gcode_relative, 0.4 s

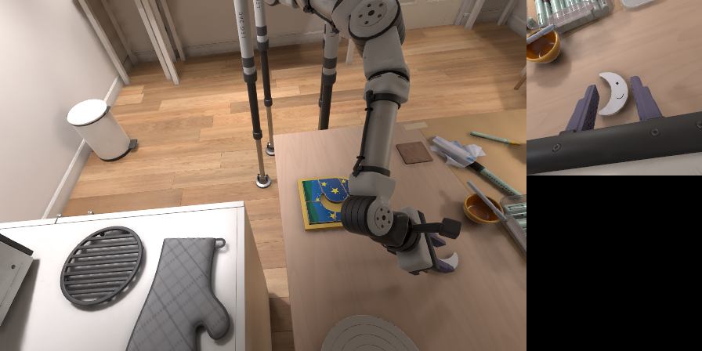R 839 389 54, -5 77 -64, 100 7 0, 43. Base. Camera 1095 124 603, -60 -18 -78, -17 98 -9

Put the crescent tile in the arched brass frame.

G91 G1 X1.9 Y3.1 Z-3.6 A0.1 B-0.2 C-0.4 S42.7
